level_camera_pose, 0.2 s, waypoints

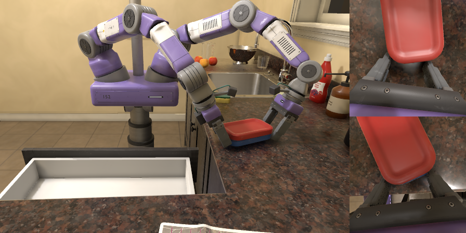R 160 374 687, 47 88 5, 13 -1 -99, 81. L 333 375 727, -42 91 -4, -12 -1 99, 71. Camera 1304, 1 41 91, 100 -2 0
R540593422547588505513499401081 L583594432458591496488499599071

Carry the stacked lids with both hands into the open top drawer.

R540593422550586508515500401080 L583594432456590493485500599080
